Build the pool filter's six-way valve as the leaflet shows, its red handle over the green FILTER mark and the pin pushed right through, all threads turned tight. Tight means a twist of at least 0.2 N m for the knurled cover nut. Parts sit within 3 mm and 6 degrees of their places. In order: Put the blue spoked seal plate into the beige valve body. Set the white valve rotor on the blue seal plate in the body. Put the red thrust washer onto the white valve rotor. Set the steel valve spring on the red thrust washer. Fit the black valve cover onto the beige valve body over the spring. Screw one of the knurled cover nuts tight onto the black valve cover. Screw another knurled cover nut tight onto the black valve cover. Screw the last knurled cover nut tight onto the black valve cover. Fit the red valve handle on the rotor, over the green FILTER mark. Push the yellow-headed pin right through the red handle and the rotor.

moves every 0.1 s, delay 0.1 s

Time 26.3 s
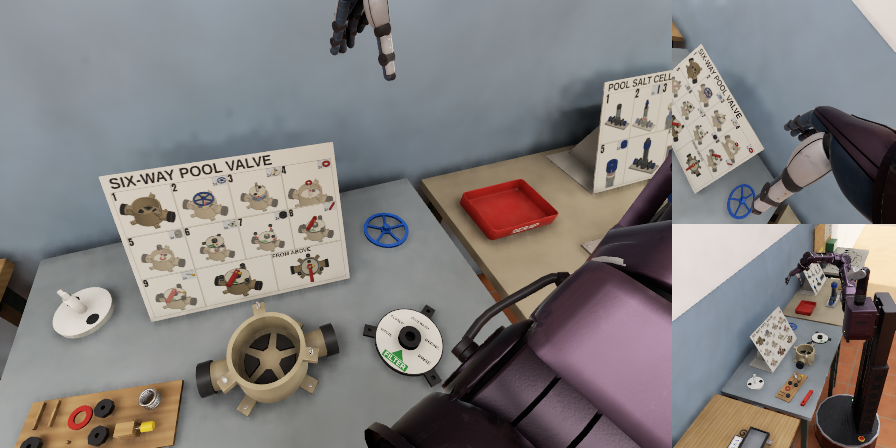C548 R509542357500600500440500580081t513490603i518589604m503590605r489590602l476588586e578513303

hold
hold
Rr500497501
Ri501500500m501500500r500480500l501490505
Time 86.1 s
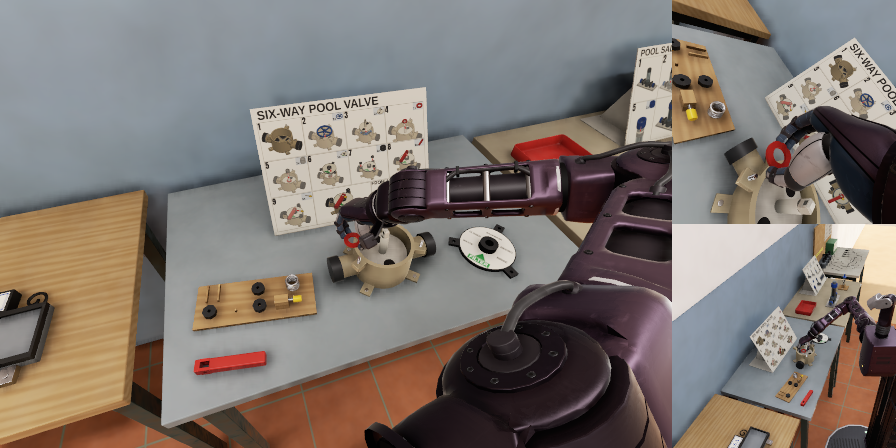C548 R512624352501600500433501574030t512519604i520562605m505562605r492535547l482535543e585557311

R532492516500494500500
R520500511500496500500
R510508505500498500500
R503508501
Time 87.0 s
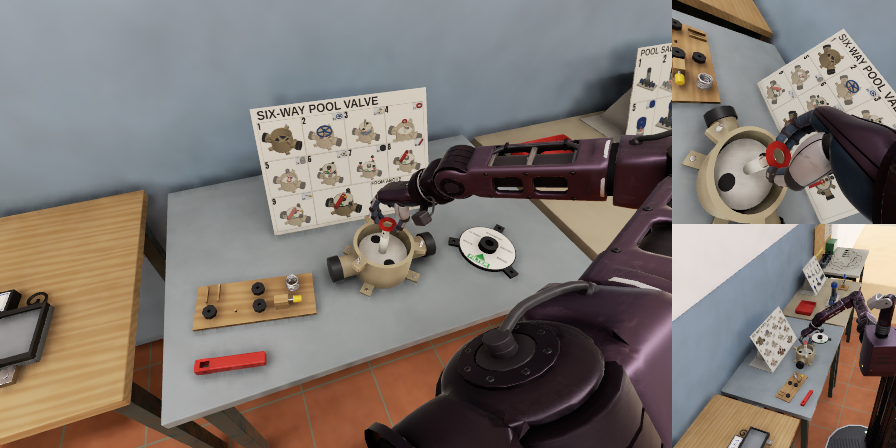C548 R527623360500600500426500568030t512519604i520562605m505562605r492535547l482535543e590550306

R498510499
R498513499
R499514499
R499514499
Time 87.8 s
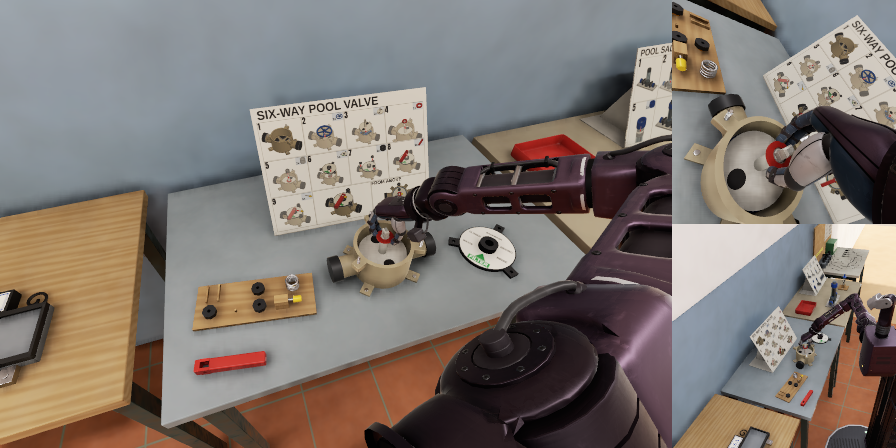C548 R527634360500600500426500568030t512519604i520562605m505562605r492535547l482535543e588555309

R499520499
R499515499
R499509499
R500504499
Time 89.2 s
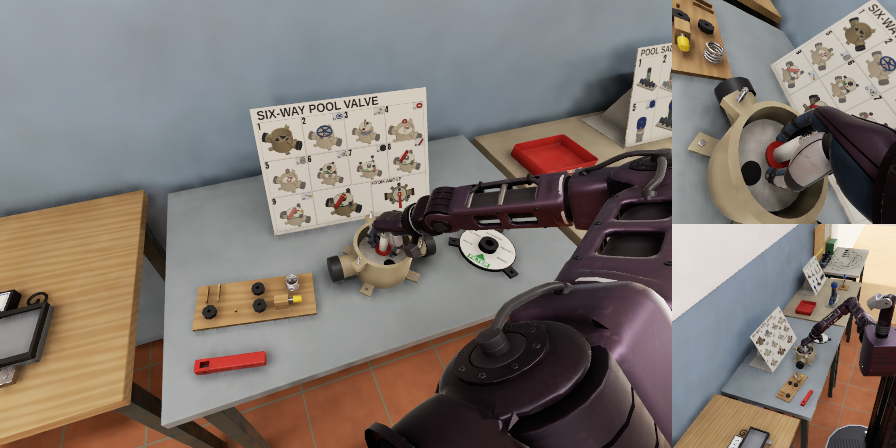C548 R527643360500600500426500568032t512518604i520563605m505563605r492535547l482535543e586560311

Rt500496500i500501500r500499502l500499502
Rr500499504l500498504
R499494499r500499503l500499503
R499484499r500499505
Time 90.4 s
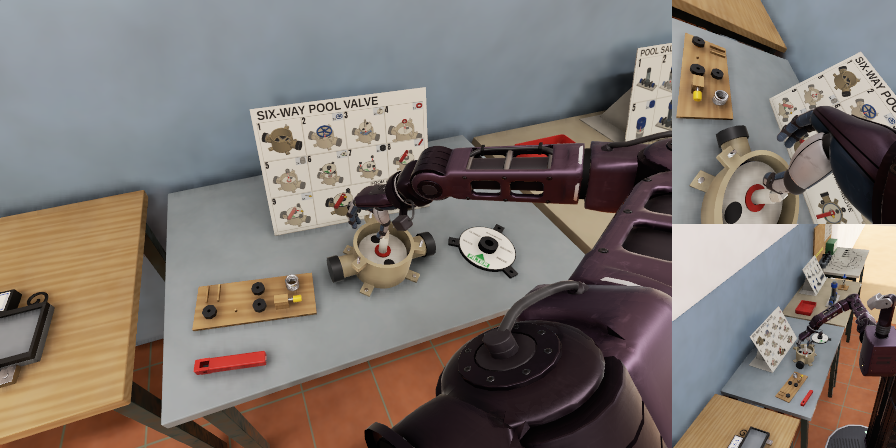C548 R514623356500600500417500556041t512512604i520566605m505566606r492534555l482533548e586556311

R450519484500485500500e472530520
R453522485500486500500e469530518
R456522486500487500500e470529514
R459523486500488500500
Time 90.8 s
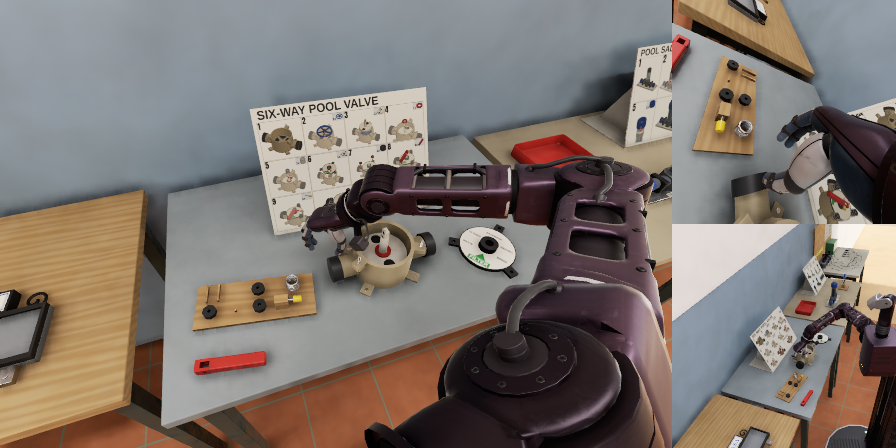C548 R493631350501600500407501537041t512512604i520566605m505566606r492534555l482532550e574570319

R466519489500490500500
R477513492500493501500
R487507494501496501500
R495503496
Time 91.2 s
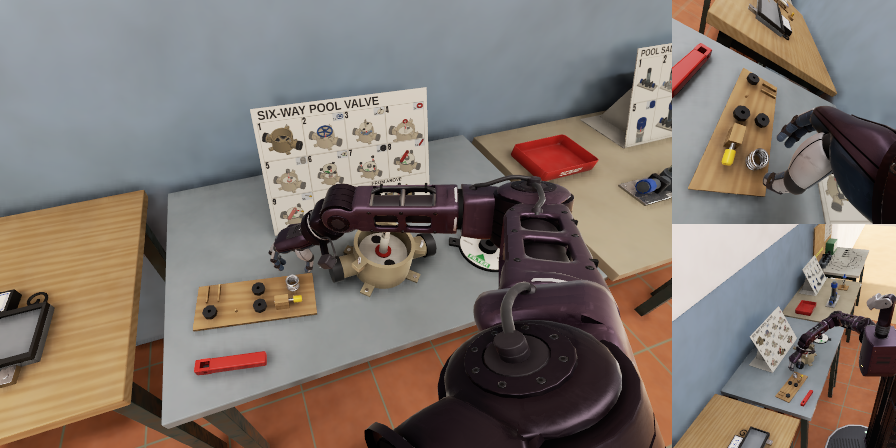C548 R478640345500600500403501522041t512512604i520566605m505566606r492534555l482532550e563580323

R499500498500500500500
hold
R499499500
R499504500
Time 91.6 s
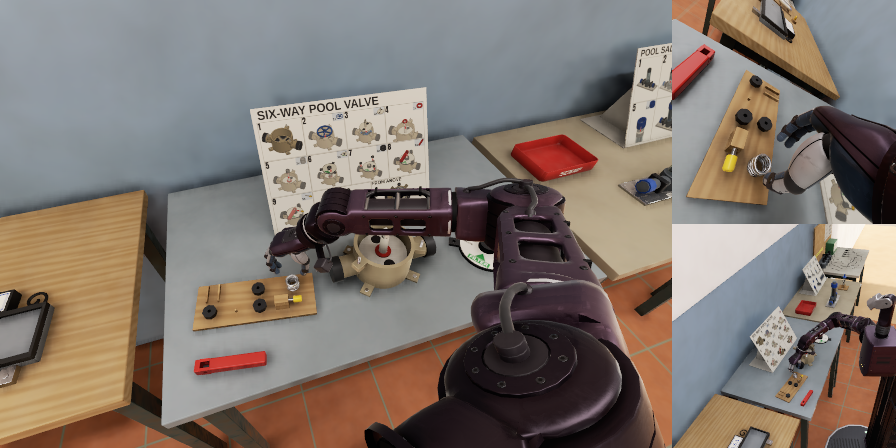C548 R477641344500600500402500521041t512512604i520566605m505566606r492534555l482532550e562581323

R500512500
R500517499
R499518499
R499517499t501512500i500488500m500488500
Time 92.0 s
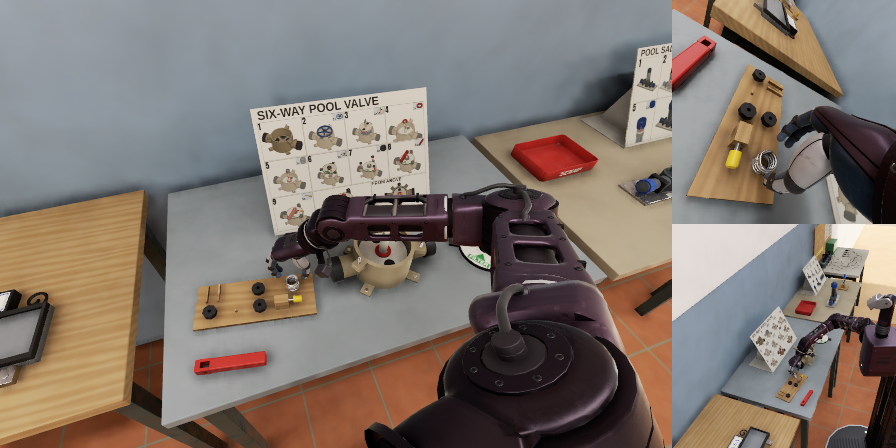C548 R477646345500600500402500521041t512512604i520566605m505566606r492534555l482532550e561583322

R500515499
R500510499t500511500i500487500m500487500
R500505499t500501500i500496499
Rt500503499i499497499m500498499
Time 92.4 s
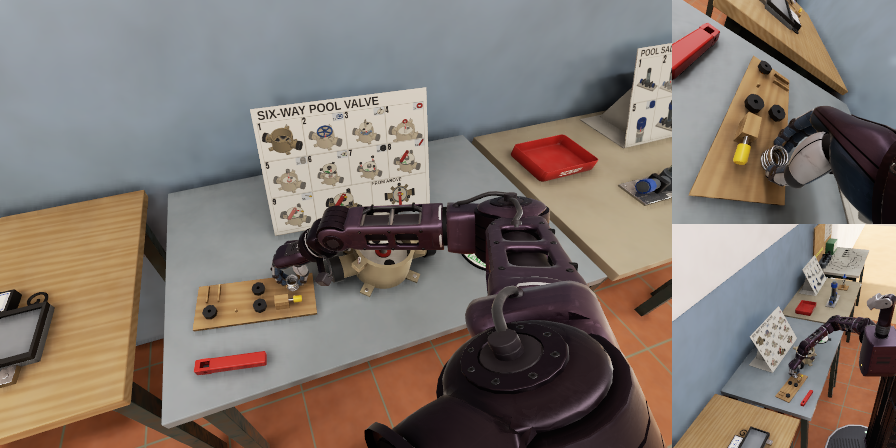C548 R477651345500600500402500521023t513520605i521556606m505556606r492534555l482532550e559586322

Rt501509498i499496499m500497498r500500498l500501499
Rt501514496i499495498m500497497l500500498
Rt501513497m500496498r500500497l501500498
Rt501513497i499493498m500494498l501500498
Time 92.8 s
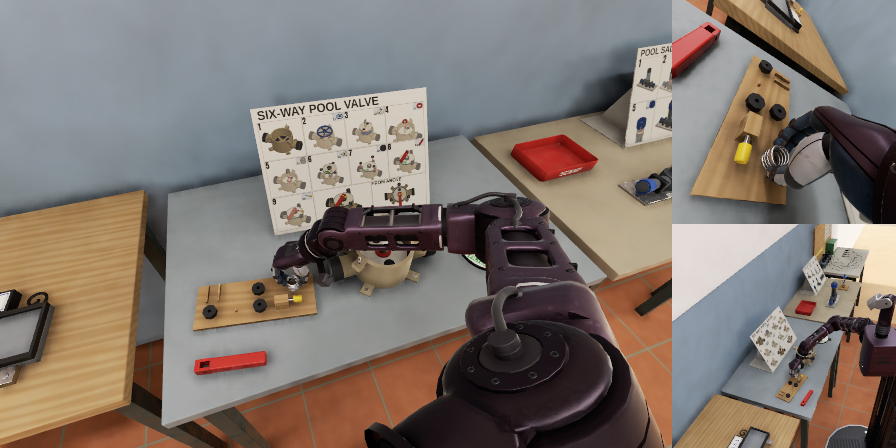C548 R477652345500600500402500521023t513520604i521555606m505556605r492534554l482533549e559586322

Ri498492498r500500498l501500498
Rr500500498l500500498
R500494500
R501484500r500500498l500500498
R508474502500503500500
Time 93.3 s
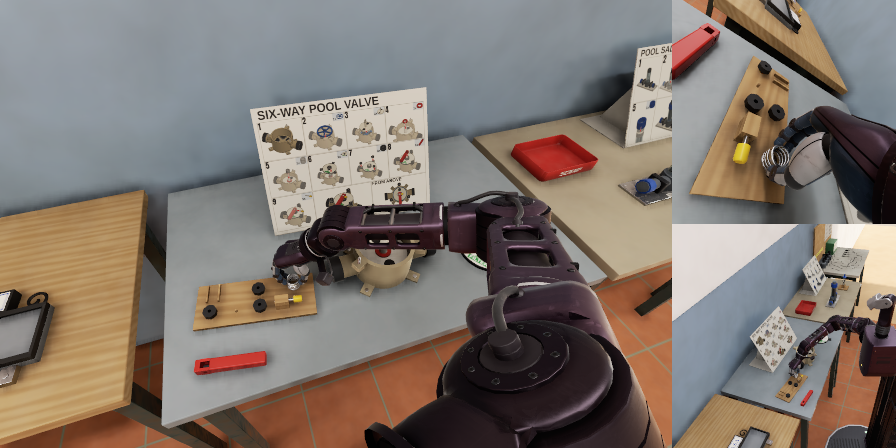C548 R477650345500600500402500521022t513521604i520555605m505555605r492533551l483533546e560585322

R519466505500506500500r500500498l500500498
R530463508500509500500
R538465511500512500500
R542471512500513500500r499501499l500501499
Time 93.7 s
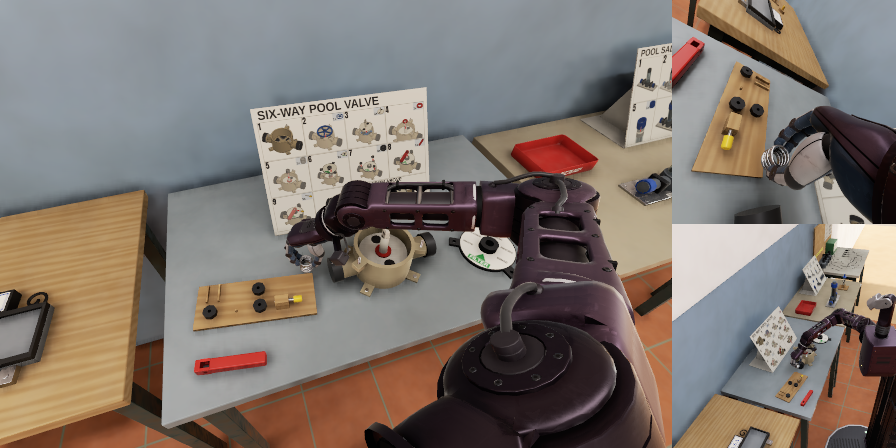C548 R487636348500600500405500532022t513521604i520555605m505555605r492533549l482533544e568577321

R544475513500513500500
R545478514499514500500
R546480515499514499500
R545482514500514499500r500501499l500501500
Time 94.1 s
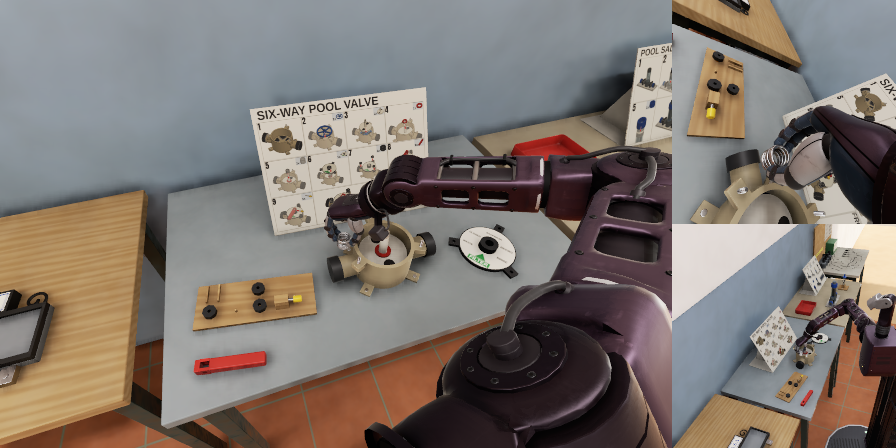C548 R504626353500600500412500548022t513521604i520555605m505555605r491534548l482534543e582562314

R541486512500513500500
R534491510500511500500
R524498508500507500500
R514501505500504499500
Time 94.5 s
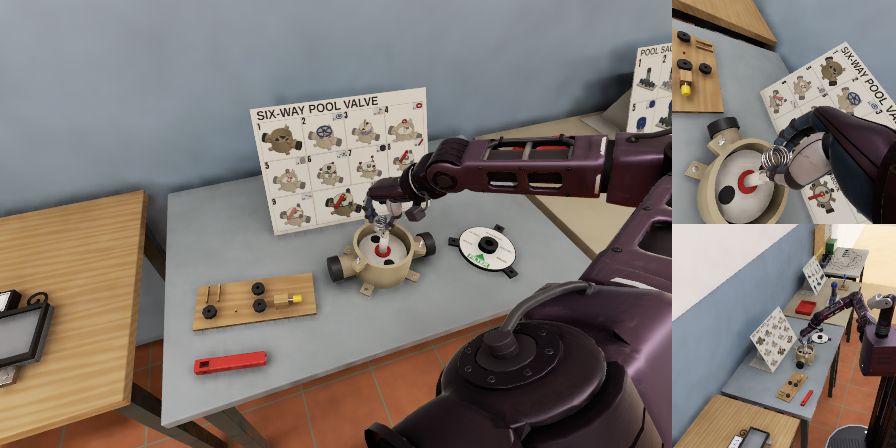C548 R524620359500600500424500565022t513521604i520555605m505555605r492535547l482535543e589550307

hold
R500500499
hold
R499500499
R498503499
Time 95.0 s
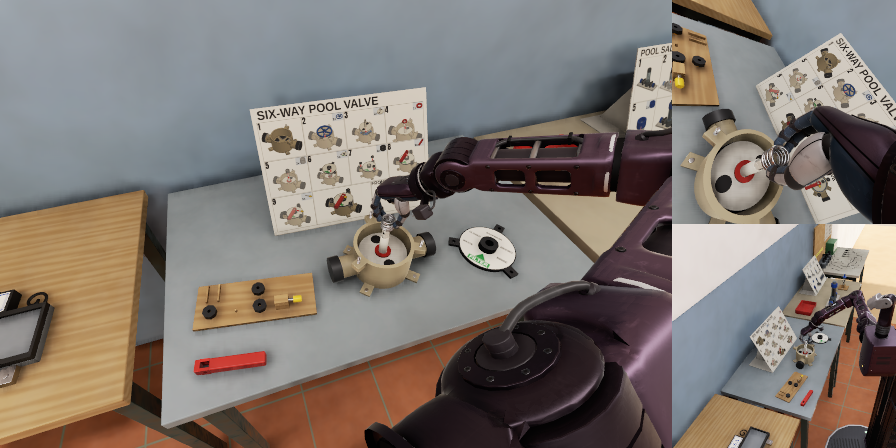C548 R527620360501600500426501567022t513521604i520555605m505555605r492535547l482535543e590549306

R498509499
R498514499
R499515500
R499517500
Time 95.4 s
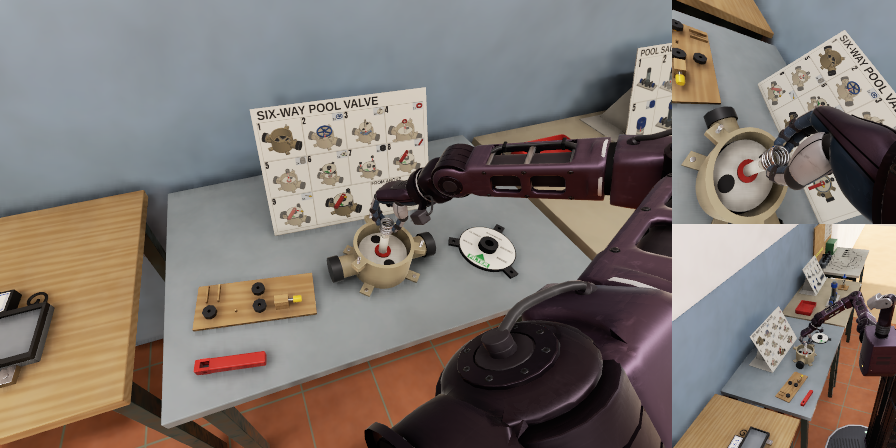C548 R526624360501600500426501567022t513521604i520555605m505555605r492535547l482535543e589550307

R499519499
R499522499
R499525499
R499523499
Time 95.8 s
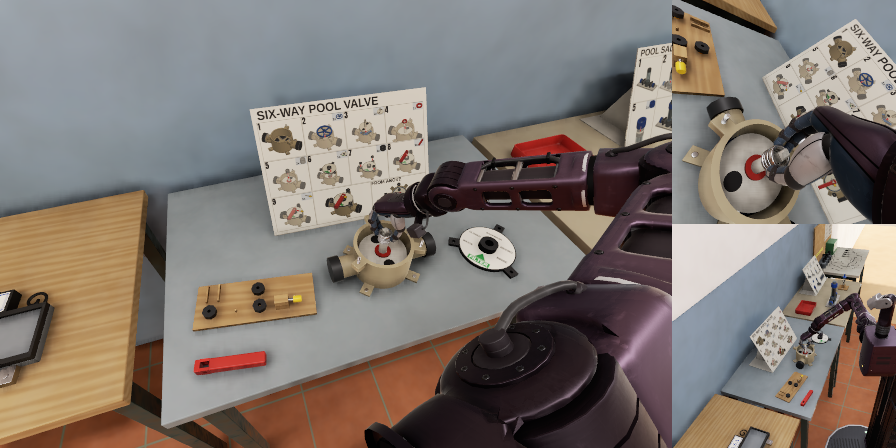C548 R526633360501600500426501567022t513521604i520555605m505555605r492535547l482535543e588555309

R499515499
R499508499
R500503499
hold
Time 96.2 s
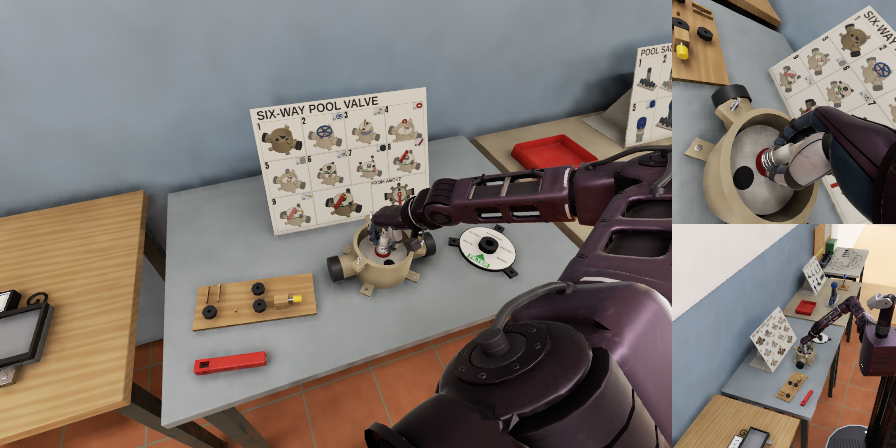C548 R526640360501600500426501567022t513521604i520555605m505555605r492535547l482535543e586559310

hold
R499499499t501510498i499494499m500496499r500501500
Rt500504500i500498500m500498500
Rt500499500i500501500m500501500r500499500
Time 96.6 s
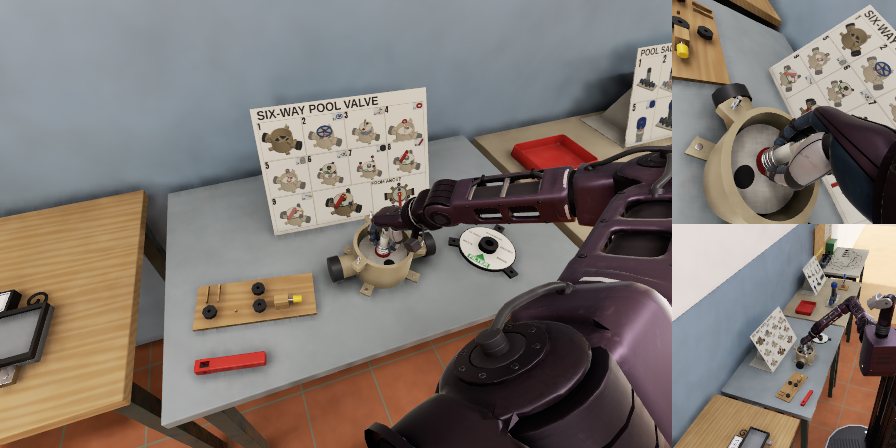C548 R526640360501600500426501567023t513520604i520556606m505556605r492535547l482535543e586559310

R499499499t500497500i500503500m500503500r500499500
Rt500495500i500505500m500505500
Rt500492500i500510500m500510500r500500502l500499503
Rt500495500i500507500m500507500r500499505
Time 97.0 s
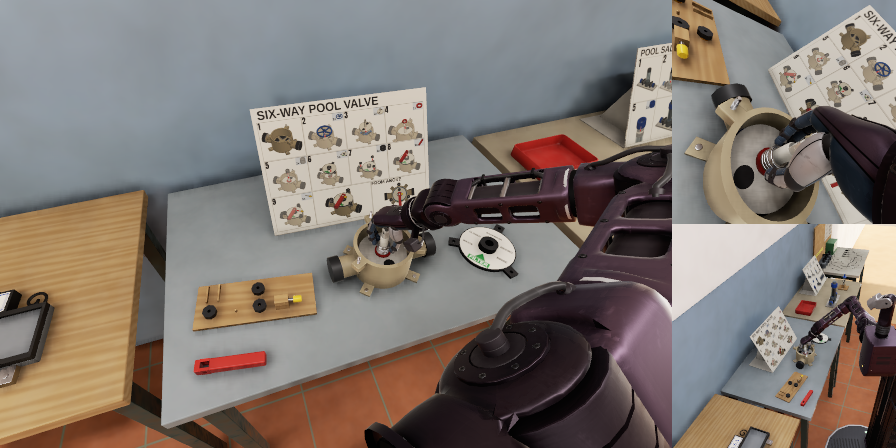C548 R526640360501600500426501567030t512517605i520559606m505559606r492535548l482535543e586559310

Rt500498500
R499498499l501498503
R499490499r500500502
R499480499r500500502l501499502
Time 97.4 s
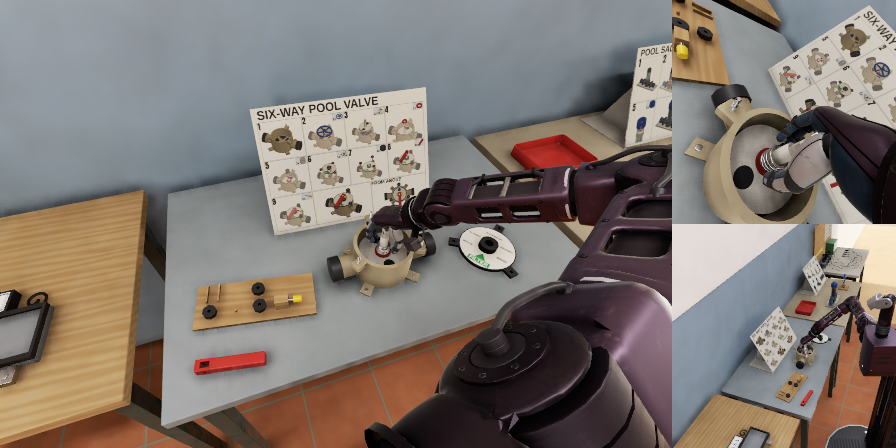C548 R526639360501600500426501567040t512513605i520565606m505565606r492534552l482533547e586558310

R499470499
R500462499500501500500t500495500i500505500m500505500r500500502l500500501
R506467500500502500500t500493500i500507500m500507500l500500501
R514478501500504500500
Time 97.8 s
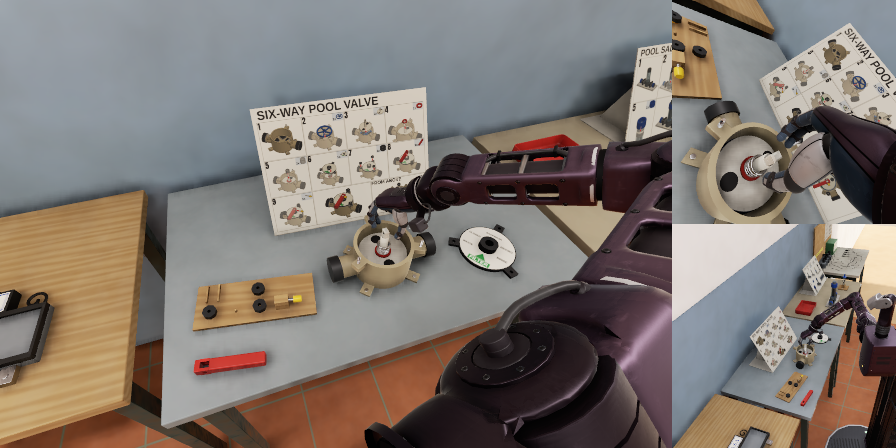C548 R527626360501600500427500568044t512511605i520567606m505567606r492533555l482532549e589552307

R525493504500508500500e508489489
R536506506500512500500l500501501e507491489
R542513507500513500500
R545516506500514500500
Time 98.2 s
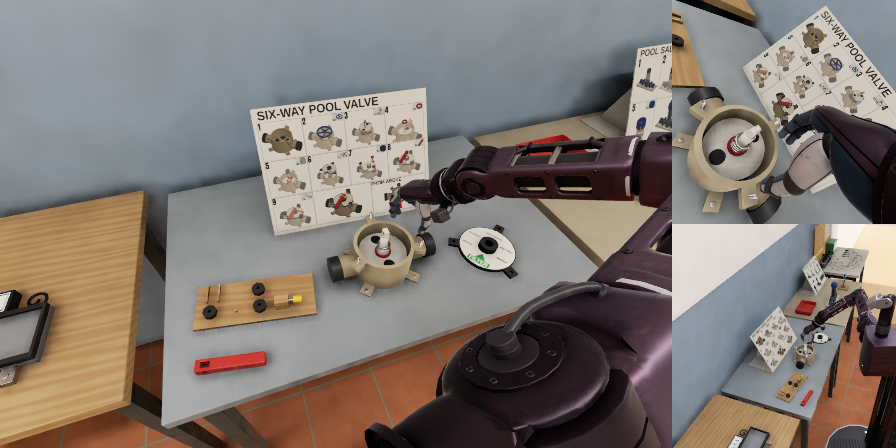C548 R540624363500600500437500577053t512506605i520572606m505572606r492534555l482532550e592546303

R546516506500515500500
R546516507500515500500
R545516507500514499500
R545517507500514499500
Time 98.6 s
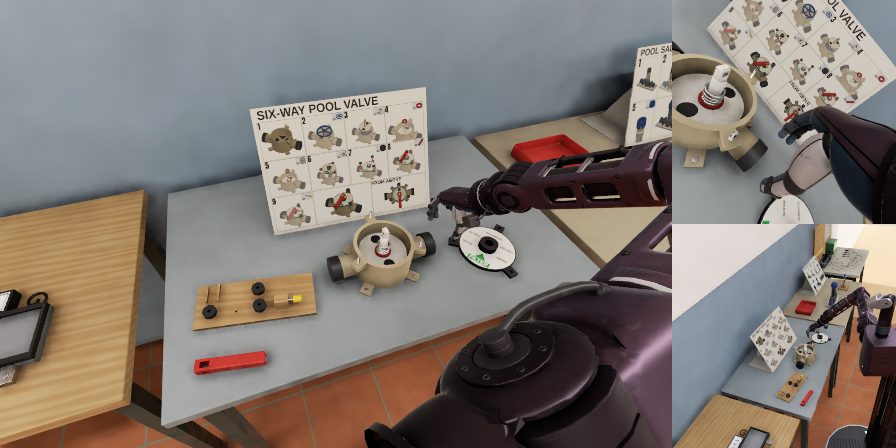C548 R560632366500600499455500589053t512506605i520572606m505572606r492534555l482533550e593543301

R546517507501514499500
R546516507501514500500e503514499
R542514507500513500500
R536513507500511500500
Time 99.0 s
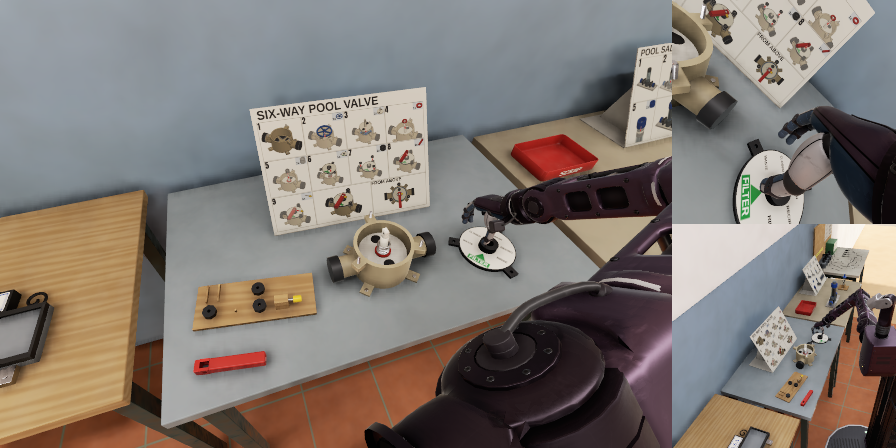C548 R581639369500600500475500597053t512506605i520572606m505572606r492534555l482533550e593546301

R526510504500508500500
R516506502500506499500
R507502501500503499500
hold
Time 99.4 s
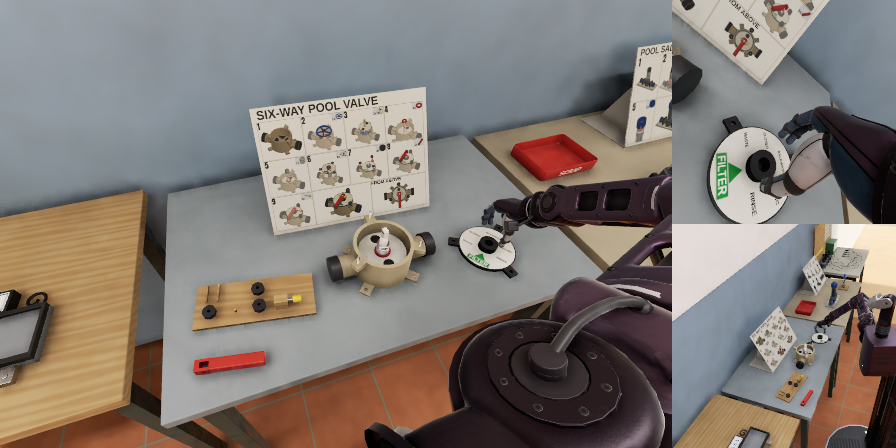C548 R591643370500600500486500599053t512506605i520572606m505572606r492534555l482533550e594553299

hold
hold
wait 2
R497498499
hold
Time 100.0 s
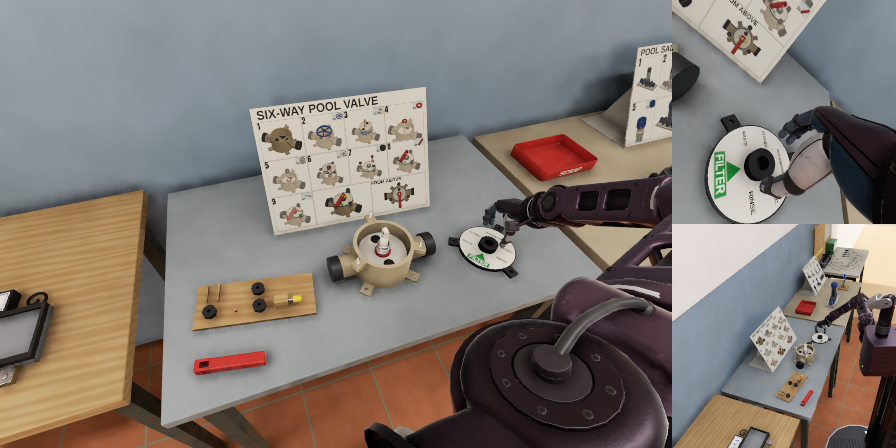C548 R592643371500600500486500599053t512506605i520572606m505572606r492534555l482533550e594553299

hold
R497507499
R497515499
R497517500
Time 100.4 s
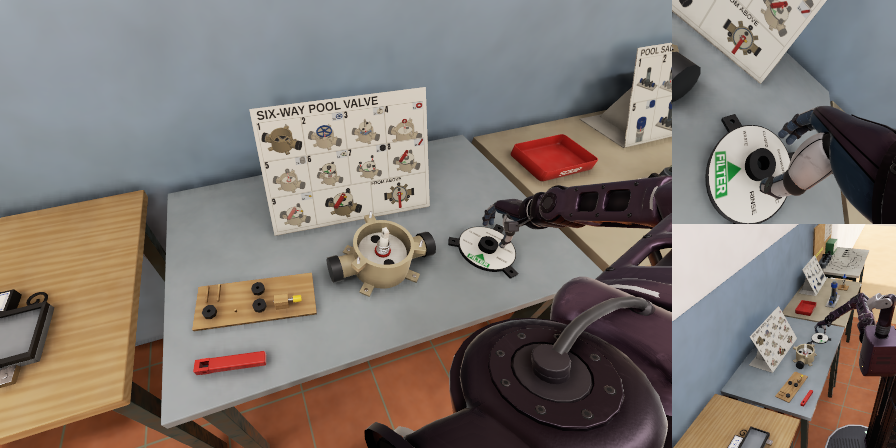C548 R591644370500600500486500599053t512506605i520572606m505572606r492534555l482533550e594554300

R498516500t500505500i500495500m500494500
R498510500t500511500i500489500m500488500
R498504499t500511500m500488500
Rt500511500i500487500m500488500
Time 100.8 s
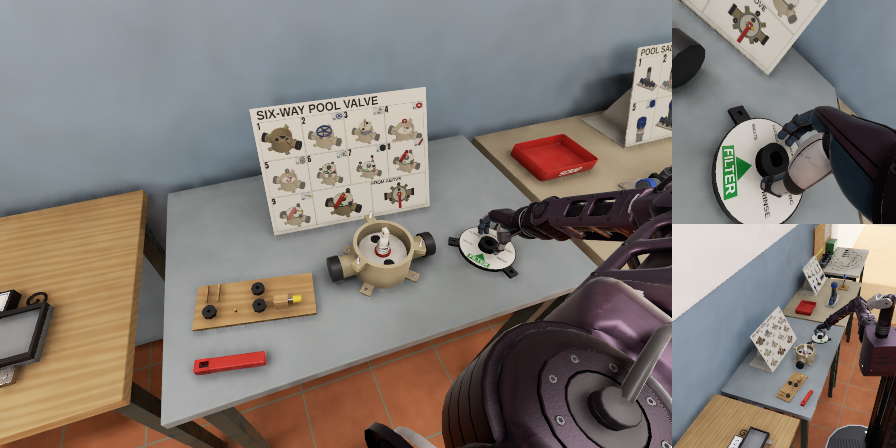C548 R591651371500600500486500599045t512510605i520568606m505567606r492534555l482533550e592559302

Rt500498500i500493500m500499500
Rt501502499i499498499m500497498
Rt501510498i499497498m500495497r500500499l500500498
R499499499i499497499m500495498r500500498
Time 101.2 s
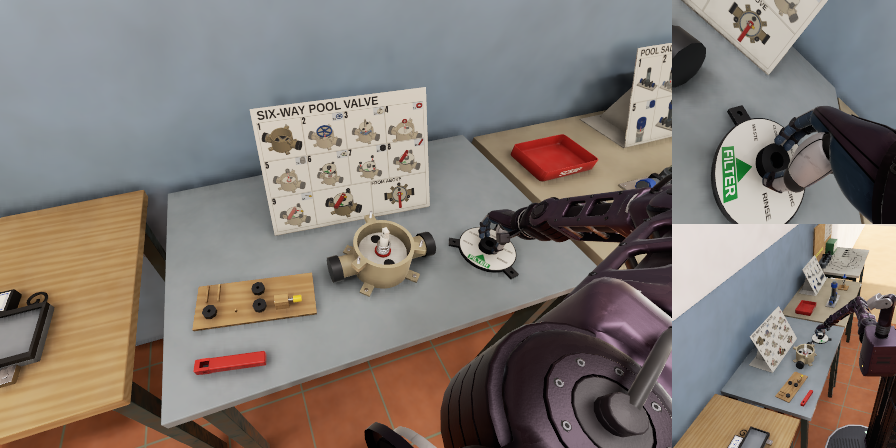C548 R591652371500600500486500599036t512512605i521560606m505562606r492534555l482533550e592560302

R499498499500501500500t500503500i500499500m500499500r500500499l500500499
Rt500497501i501501501m500502501r500500501l500500501
R498498499500502500500t500495501i501503501m500504501
R498498499500503500500t500494500i500505500m500506500
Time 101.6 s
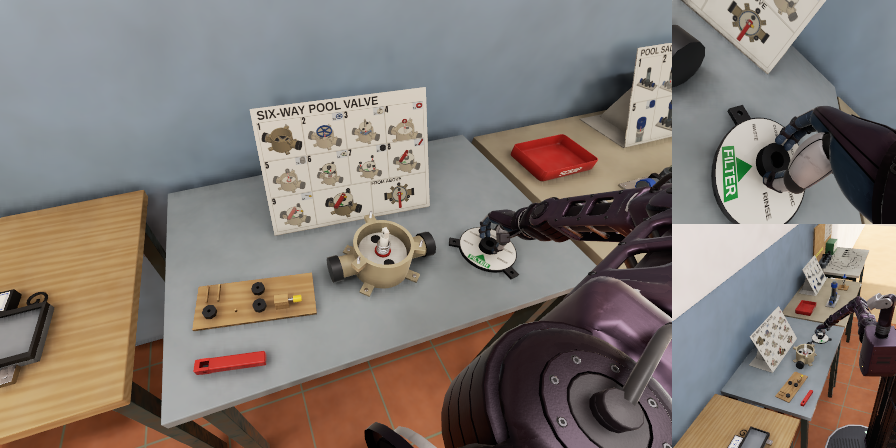C548 R591652371500600500487500599036t512513605i520561606m505562606r492533554l482533549e592559302

R499499499500505500500t500491499i499513499m500511499
R499500499500506500500t500496499i499511499m500508499
R498502499500506500500i499507500
R498503499500506500500t501501500i500501500
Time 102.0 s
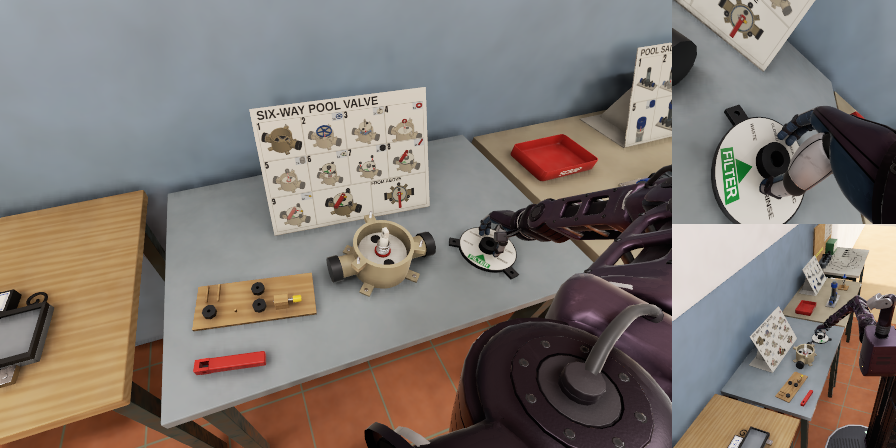C548 R592652371500600500494500600055t512505604i520572605m505572605r492534555l482533550e591558304

R498503499500505499500
R499503498500505499500
hold
R498500499
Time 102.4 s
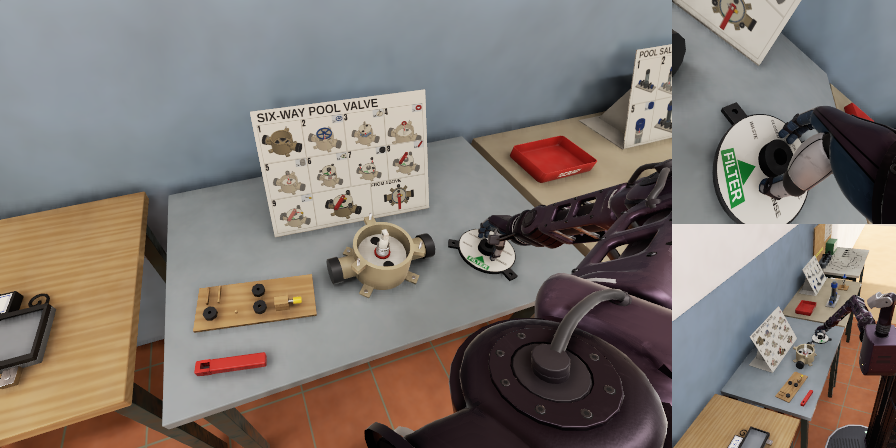C548 R592656370500600500502500600055t513505604i520573606m505573605r492534555l482533550e589559306

hold
Rt500506500i500495500m500494500
Rt500512500i500489500m500488500
Rt500512500i500489500m500488500
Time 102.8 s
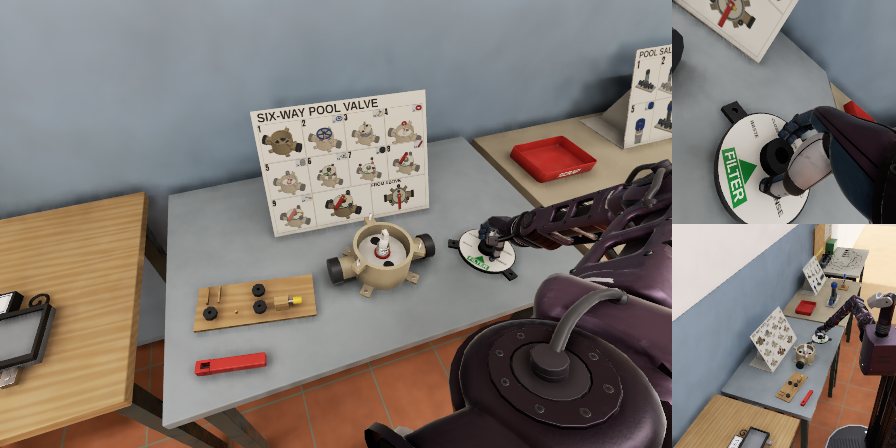C548 R592656370500600500502500600050t513508605i520570606m505570605r492534555l482533550e589559307

Rt500511500i500488500m500488500
Rt500498500i500497500m501500500
Rt500505499i499497499m500498499
Rt501514497i499495498m500496498r500500498l500500498
Rt501520496i499492498m499492498l501500498
Rr500500497
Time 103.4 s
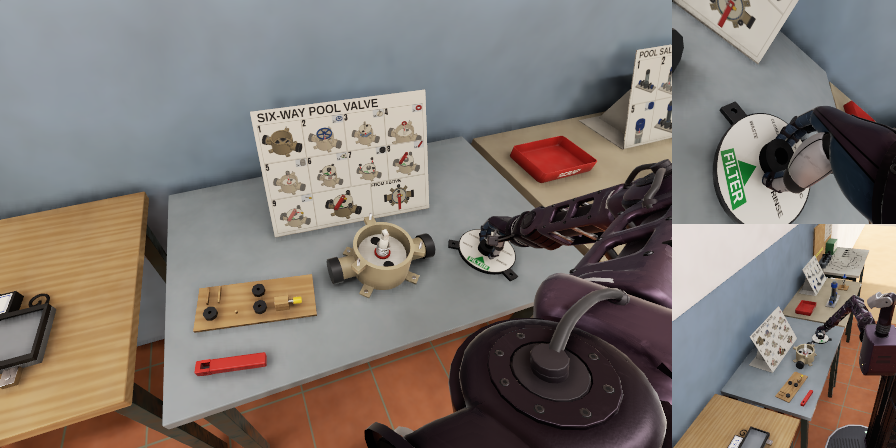C548 R592656370500600500502500600036t513514604i520563605m505562605r492534554l482533549e589559307

Rt501519496i499489498m500490497l501501498
Rr500500498
Rr500500498l500500498
Rt502519496r500500498l500500498
hold
Rm499491498r500500498l500500498
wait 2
Rr500501498l500501499
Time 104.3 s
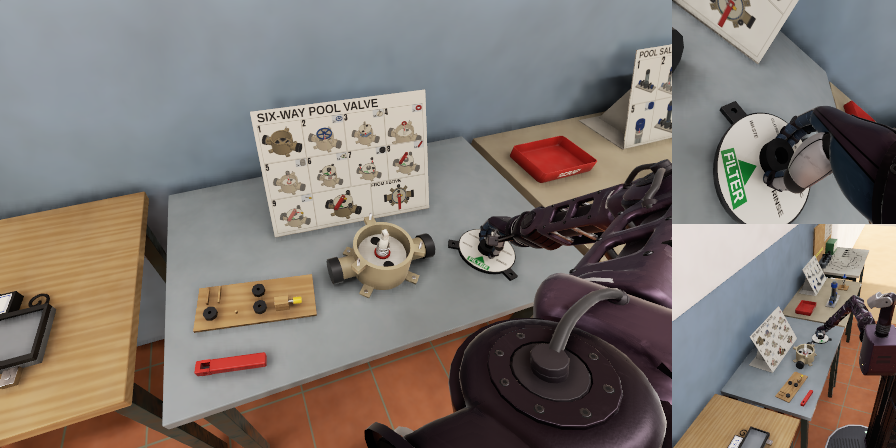C548 R592656370500600500502500600035t513514604i521562605m505561605r492533549l482534544e589559307

hold
hold
R498497499
Rr499501499l500501499
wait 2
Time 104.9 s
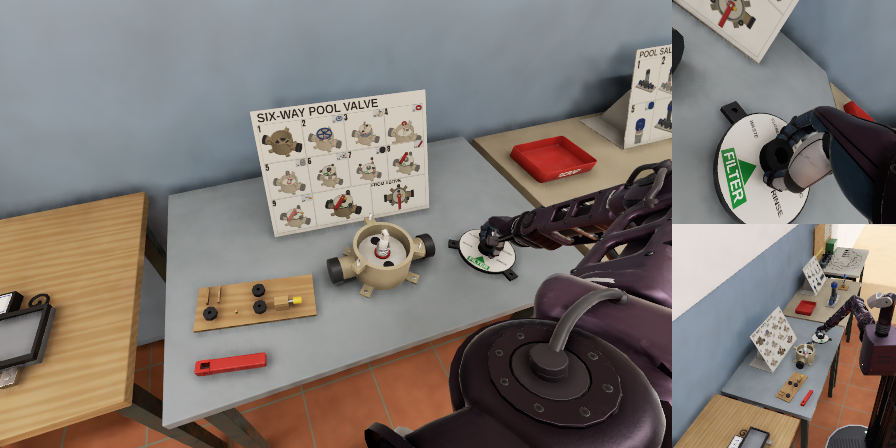C548 R592656370500600500502500600035t513514604i521562605m505561605r492534547l482535543e589559306

R498494499
R498489499
R498486498
R495482499500499500500
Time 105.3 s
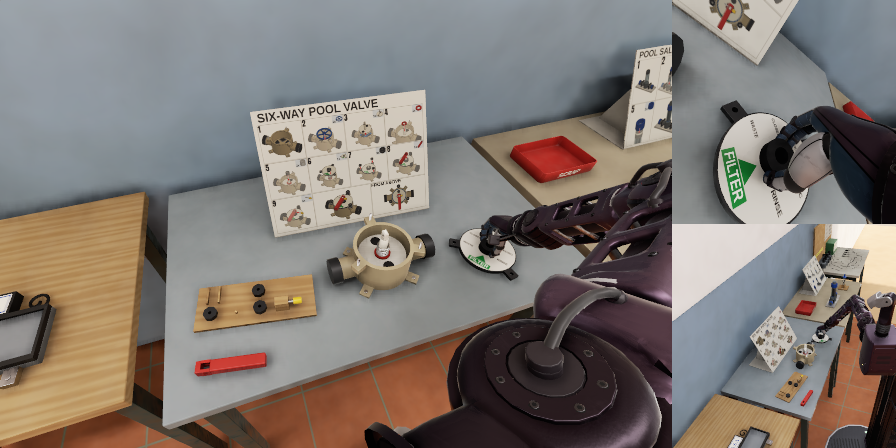C549 R592655370500600500502500600035t513514604i521562605m505561605r491535547l482536543e589557306

R489474498500496500500
R484467498500494499500
R475460498500490499500
R464456497500486500500
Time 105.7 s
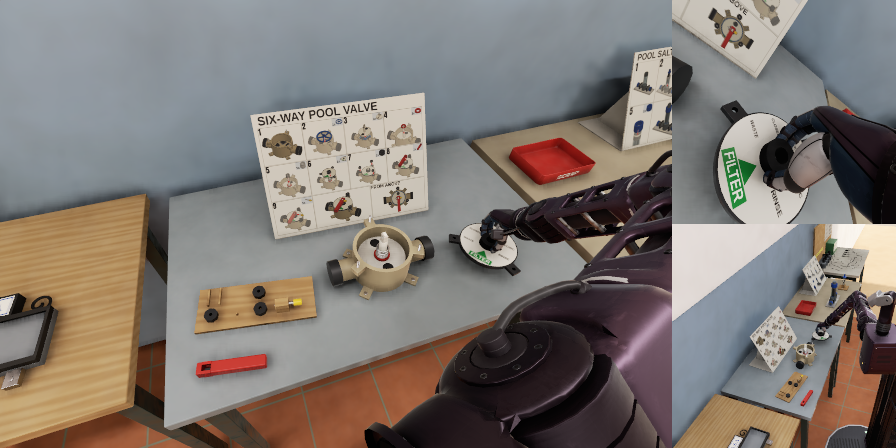C548 R589647369500600500498500600035t513514604i521562605m505561605r491535547l482536543e590551305

R460462496500484500500
R460470495500483500500
R460476494499483500500
R460479493499483501500
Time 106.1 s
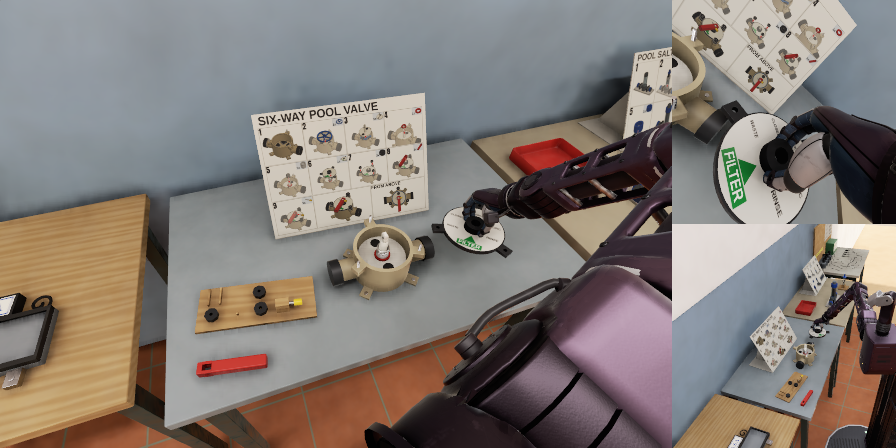C548 R576633368501600500479500598035t513514604i521562605m505561605r491535547l482536543e588535305

R460482493500482501500
R460484494500482501500e495494499
R460487494500483500500e495498501
R460490494500483500500e495500504
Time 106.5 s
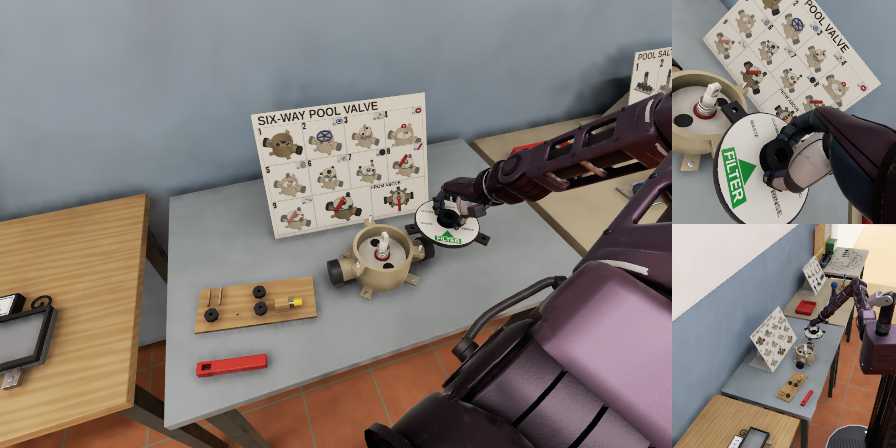C548 R556623365500600500450500587035t513514604i521562605m505561605r491535547l482536543e584528305

R458494494500482500500
R459501493500483501500
R461504494500484501500
R465504494500485500500
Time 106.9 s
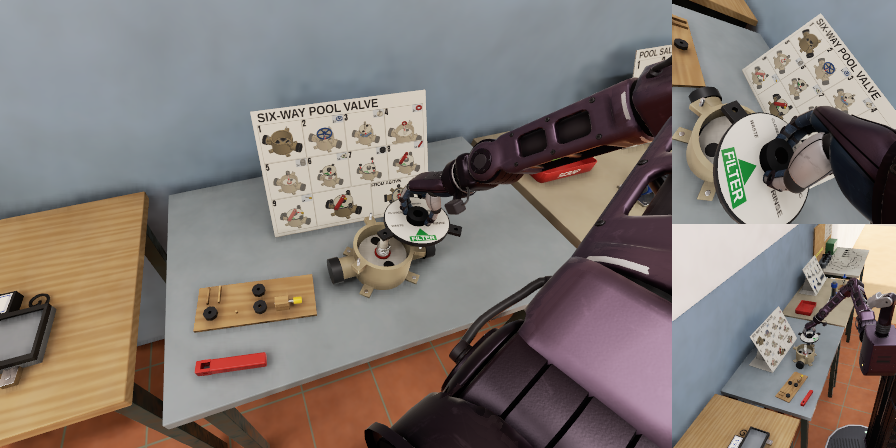C548 R539620362501600500430500571035t513514604i521562605m505561605r491535547l482536543e581527309

R472503494500488500500
R480502496500492501500
R488501498500495501500
hold
